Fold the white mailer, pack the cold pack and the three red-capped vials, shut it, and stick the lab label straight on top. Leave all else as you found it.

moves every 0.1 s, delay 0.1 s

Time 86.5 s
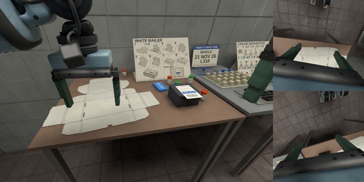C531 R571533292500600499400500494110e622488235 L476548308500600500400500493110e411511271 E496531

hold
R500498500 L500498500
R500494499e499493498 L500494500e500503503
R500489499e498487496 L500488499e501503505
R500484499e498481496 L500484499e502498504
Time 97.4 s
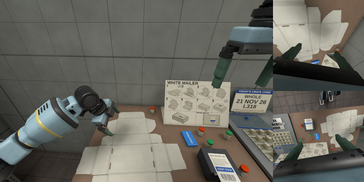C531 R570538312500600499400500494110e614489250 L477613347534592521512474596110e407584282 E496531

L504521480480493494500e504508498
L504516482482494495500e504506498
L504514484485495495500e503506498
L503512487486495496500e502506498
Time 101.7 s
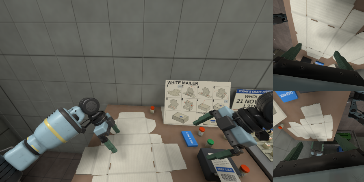C531 R559592312444581517503523403110e643572252 L480624334546588487495518598110e410589280 E496531

R495499500
R499500500
R500500500500500500500
hold
R500500500500500500495
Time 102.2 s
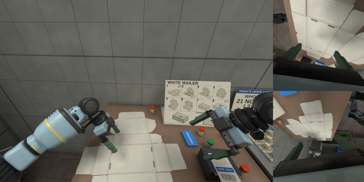C531 R558592312443580517505524403110e642573253 L480624334546588487495518598110e410589280 E496531

R489509497501501498500
R473521493502502494495
R463528491503502493500
R461529490504503493495
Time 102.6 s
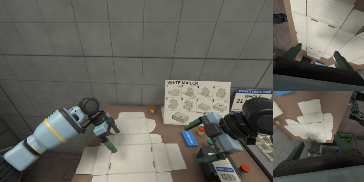C531 R548599310449583520505527404100e637579259 L480624334546588487495518598110e410589280 E496531

R462529489504503492500
R463528490503503492496
R463528488503503493500
R465529485503503492495
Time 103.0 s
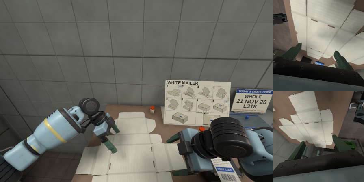C531 R532612305459587527504531405091e624591270 L480624334546588487495518598110e410589280 E496531

R468528481504502492500
R471527477504502492495
R474526472504503491500
R477525468504504491495
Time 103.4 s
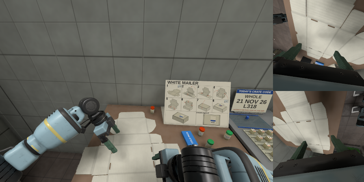C531 R519624294471590533505536407081e607602276 L480624334546588487495518598110e410589280 E496531

R479525465504503491500
R480524464504503491500
R486516475503502494500
R494507490
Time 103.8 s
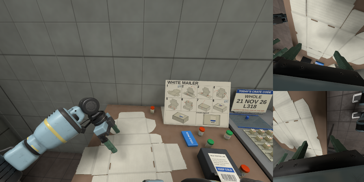C531 R511632281483590539505541409076e593610276 L480624334546588487495518598110e410589280 E496531

hold
hold
hold
E493512
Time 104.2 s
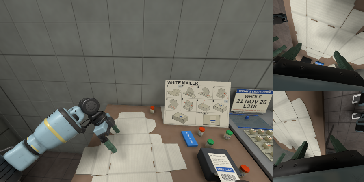C531 R511633280484590540505541409076e590612275 L480624334546588487495518598110e410589280 E496531

E480537
R500500500 E465565
E457579
E462569
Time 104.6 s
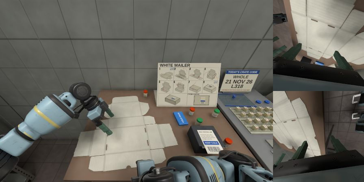C544 R504628282479590537516541410076e583607286 L467619332548588492483518597110e404584270 E490543

hold
hold
hold
hold
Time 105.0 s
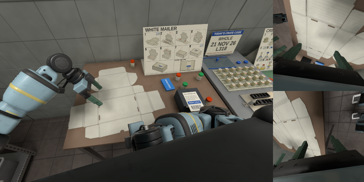C552 R500625284476590536523541412076e578603294 L459616330548588496475518595110e401581264 E485552

hold
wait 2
R499510495502501500500 L512511508504500499471
R497521490504501500500 L525523516507500497460
R497525488504500501500 L530529519508500496460
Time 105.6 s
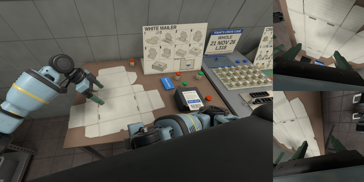C552 R499629282477589538522543413076e578605292 L464621334550587500476513596096e405583264 E485552

R497522489504500501500 L529527520508499497460
R498514493 L529527519508499497460
L527526517508499496460
L520524513507499497461
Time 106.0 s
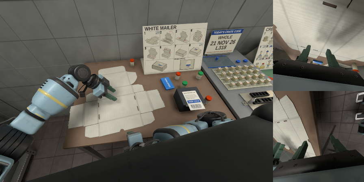C552 R498635279476588542522547414076e578608289 L477633342554583511476503597038e414589266 E485552

L512522508
L505520504
L502518500501500500500
L502512489
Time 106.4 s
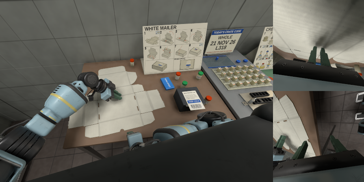C552 R498635279476588541522546414076e578608289 L480641344555582514476500597014e419592266 E485552

L505505478e486508486
L507506470e484509483
L507506468
L507506469
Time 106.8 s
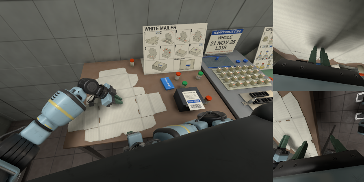C552 R498636279476588541522546414076e578608289 L482641335556582515475498597013e413596260 E485552

R500503501501500500500 L507506470
R499516505502500501500 L505509475
R498528511503500501500 L504512482
R496523519503500501500 L503513488
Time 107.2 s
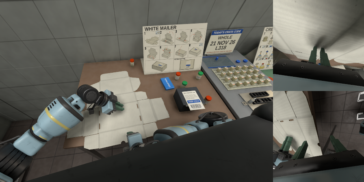C552 R498642281475586544521549415076e581608289 L484642326556581516475498597012e409599255 E485552

R494508524501500500500
R495489519497500499500
R498477510494500499484
R499474504491500498500
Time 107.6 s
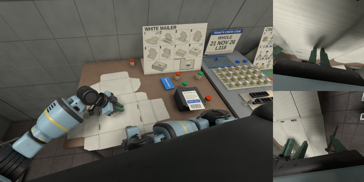C552 R496640288476588541522546414068e581605292 L485642326556581517475498597013e409599254 E485552

R499478502488500497472e493490512
R498481507486500497500e493489513
R496485514486501497488
R494493522486501496500
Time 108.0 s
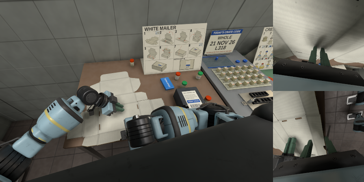C552 R496633289480595524524528407037e578602296 L484642326556581517475497597013e409599255 E485552

R493498530488501495500
R493502533490501494500
R492505532493501493500e485484515
R493506530497501492500e483479518
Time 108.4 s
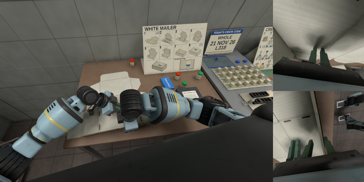C552 R493632301491599506524508403036e573596302 L484641326556581517475498597013e409599254 E485552

R494505527501501492500e482482514
R496504519502500495500
R498501508502500498493 L501512494
R502500493500500500500e501493505 L501508494
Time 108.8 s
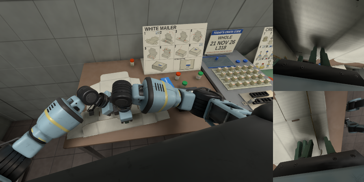C552 R491634308499600506524506403036e568592305 L485642326556581517475498597013e409599254 E485552

R505500479499500500500e505492505 L501505495
R507500473498500499500e505492505 L501501496
R507501471497500499470e503495503 L500496497
R506502478497500499500 L500488499
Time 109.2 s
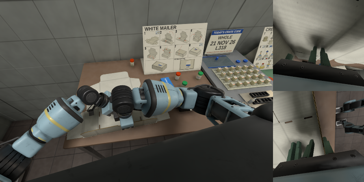C552 R494633297500600502524502403016e569589307 L485641324555582514476499597014e409598255 E485552

R504502486498500499500 L500482501
L500489500
R501503497
hold
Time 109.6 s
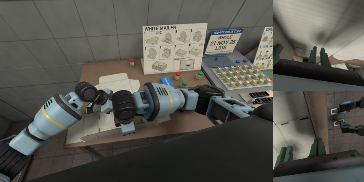C552 R494633294500600501524501403002e570589307 L485636325555582514476500597014e408597256 E485552

L500500500
R501502499499500500500 L497498500499500499520
R501500499498500501500 L482490501495499495500
R502498499498500503500 L465482503490498491540
R501496500498500504500 L457478505488498488500
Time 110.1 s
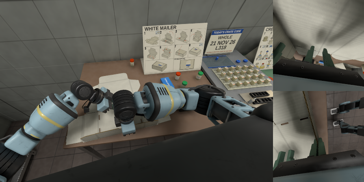C552 R495633294498600500525500403002e571589307 L477632325561579509474509596044e404595255 E485552

R501495500499500505500 L457478504488498488525
R502495501499500505500 L459481504488497489500
R502495501499500504500 L463485505487496489507
R502495500498500505500 L467490507487494490500
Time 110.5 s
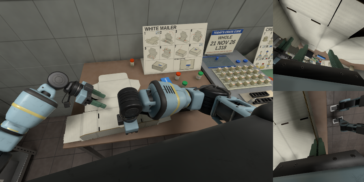C552 R496630294492600499525501403002e575589306 L459623327573568499473531591075e399591254 E485552

R502495500498500505500 L470495508488493490500
R502495500499500505500 L472499508488492491500
R502494500499500505500 L473500508487492491505
R502494501498500505500 L473499509488491491500
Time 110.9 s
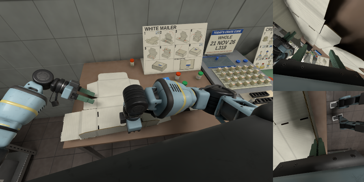C552 R497628294485599497525501403002e580589306 L447622330583556496469551580080e399589256 E485552

R502494501498500505500 L474500509488491491500
R502495501499500505500 L480502508489492492500
R502496500499500504500 L490504506491494494500
L508507504494497497500
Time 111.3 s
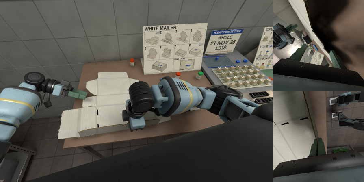C552 R498625294480598495525501403002e584588305 L438622334589545498467567567080e401587259 E485552

L525511502
L535513501e509510499
L533512500
L521507500
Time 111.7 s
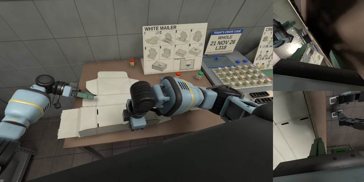C552 R498625294479598495525501403002e584588305 L451627334590544498467569565080e405591259 E485552

hold
hold
L499500500500500500460
R500500500 L499500500500500500460
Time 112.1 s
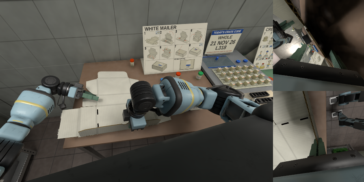C552 R498625294479598495525501403002e584588305 L452627334590544498467569565072e406591259 E485552

L500500500500500500460
L500500500500500500460
hold
hold
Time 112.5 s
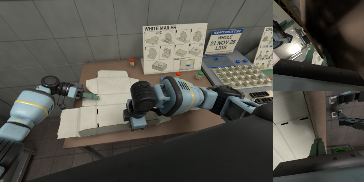C552 R498625294479598495525500403002e584588305 L452627334590544498467569565021e406591259 E485552

L501501499500500500495
hold
R499500502 L501500499501501500490
R497502504501501499500 L501498501508502500490
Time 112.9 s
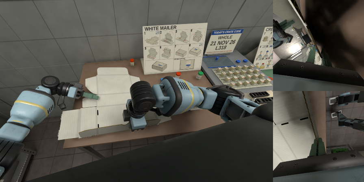C552 R498625294480598495525500403003e584588305 L452627334590544498468569565015e406591259 E485552

R495505507501501497500 L501496502515504501493
R494506508501501496500 L502495503518505501500
R494506509501501496500 L502495503519504500500
R493506512502500496500 L501499504519503499496
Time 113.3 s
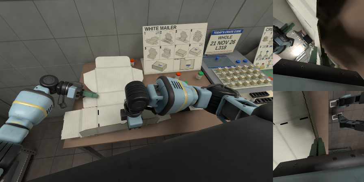C552 R496628297487599496524499403002e579588306 L453625336590544503472552581010e405593257 E485552

R492506514502500496500 L499503505519502499495
R493506515501500496500 L498505506519502499500
R494506515501499496500 L497505506519501499500
R494505515501499497500 L497505506519501499500
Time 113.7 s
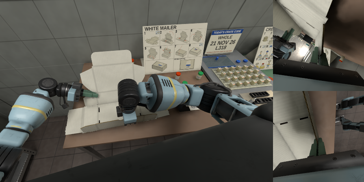C552 R493631304494600498524500403002e573587308 L452626338591540512475529592005e405595255 E485552

R493505515501499497500 L497506505519500499500
R494505516501499497500 L497506504519500500490
R494505515501499497500 L497506503518500500500e499506492
R497503508500499498500 L498504502512500500500
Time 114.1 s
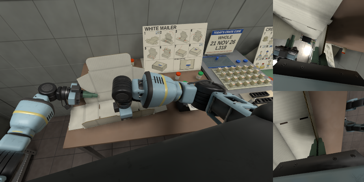C552 R491633311499600500524500403002e568585309 L450629340591535521476504597003e405598252 E485552

hold
hold
hold
R500503501 L501502502501499499510
L501502502501499499507
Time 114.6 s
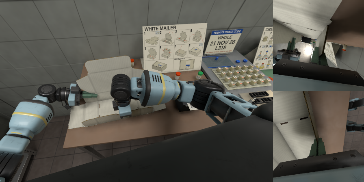C552 R490633311499600500524500403002e567585309 L450629340591535522476500597003e405598252 E485552

hold
hold
L502501498
L504501498500501500500
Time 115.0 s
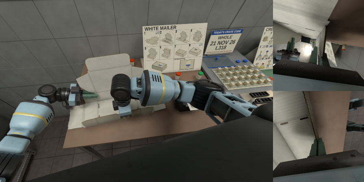C552 R490633311499600500524500403002e567585309 L450629340591534523475499597009e405599252 E485552

L505502499499501500490
L504501499499501500500
hold
hold
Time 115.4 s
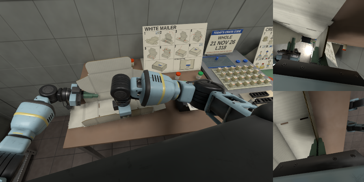C552 R490633311499600500524500403002e567585309 L451629340591534522477500597003e406599252 E485552

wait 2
R500502499500499499523 L501501500
R502500498500500499535 L501500500
R513488495499500502500
R526475492499501506527 L500500499
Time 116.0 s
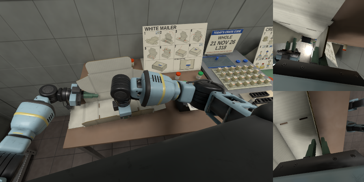C552 R492631310498600499524500403032e570585309 L451629340591534522477500597003e406599252 E485552

R535472489499501507500
R538477487498500507505
R539487484498500506500
R540496481498500506507e552495485
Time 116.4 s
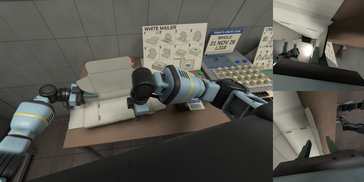C552 R508622305487599498523500403050e591583307 L451629340591534522477501597003e406599252 E485552

R541502480498500506500
R540506481498500505500
R528521490499500504500
R513534502499500504508
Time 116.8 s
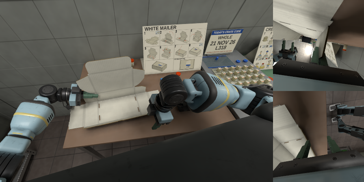C552 R524625298479598495523500403057e611581297 L451629340591534522477500597003e405599252 E485552

R498527519499500503500
R488511534499500502504
R478502538
R473502533500500501496
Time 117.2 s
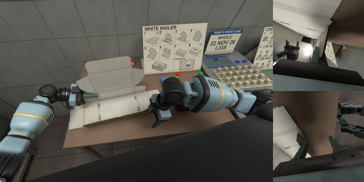C552 R520633309476597494523499403069e609584298 L450629340591534522476500597003e405599252 E485552

R470502523 L501500500
R470502513500500500483
R472500506
R474500501500500500468
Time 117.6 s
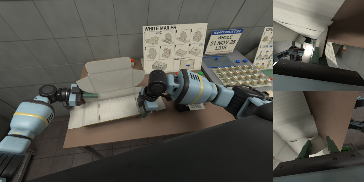C552 R508633316476597494523499403048e596586303 L450629340591534521477500597003e406599252 E485552

R476500496501500501500
R480500494
R487500496500500501490
R496500499500500501490
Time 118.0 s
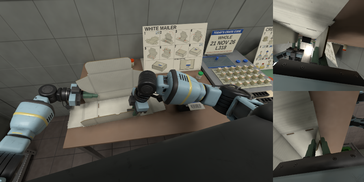C552 R500633314476597494523500403010e589588304 L450629340591535522476500597003e406599252 E485552

R500500500500500500497
hold
R499500500500500500518
hold
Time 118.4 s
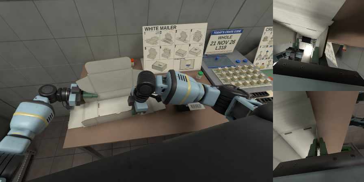C552 R500633315476597494523499403014e589588304 L450629340591534522477500597003e406599252 E485552

hold
hold
R503491502503500503500
R507474505508500507500
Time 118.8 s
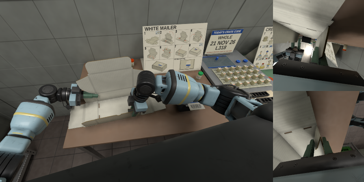C552 R500632315474596495523502403027e590587304 L451629340591534522477500597003e406599252 E485552

R510464511511499509500
R513465518511499509500
R516477528510499509490
R519492537509499508491e529488492
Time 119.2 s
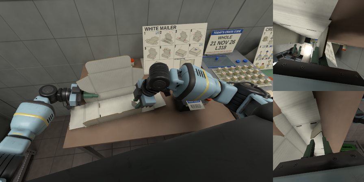C552 R505618323461592510523520405027e601582303 L451629340591534522476500597003e406599252 E485552

R521503543508498508483
R522505545508498508500
R522506544508498508490
R521505545508498508500
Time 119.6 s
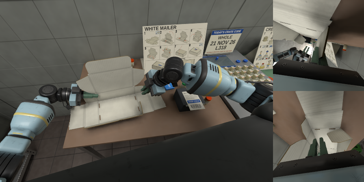C552 R514620342450584519522534409000e611579298 L451629340591534522476500597003e406599252 E485552

R514508546509498508500
R503514548510498508500
R491522536509497508500
R485530513509498506500
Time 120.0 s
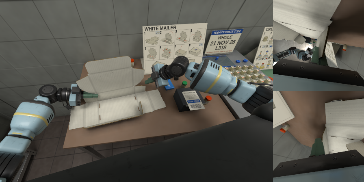C552 R516626361439574528520548415000e610582297 L451629340591534522476501597003e406599252 E485552

R488526486508500502500
R497514462507502499500
R497503453504504495500
R485500454500506490500
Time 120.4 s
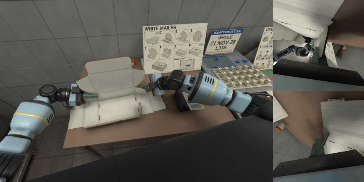C552 R514633349441572536519556420000e613588291 L451629340591534521477500597003e406599252 E485552

R471498466497508486500
R462498480496509485500
R457497495498509486500
R456498512501508487500
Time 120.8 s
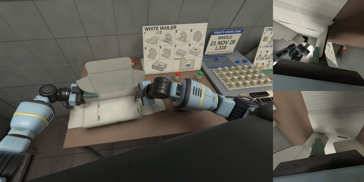C552 R500632339462583540520550416000e595594297 L451629340591534521477501597003e406599252 E485552

R464499517502505491500
R479499513
R499493502501501499500
R514480486
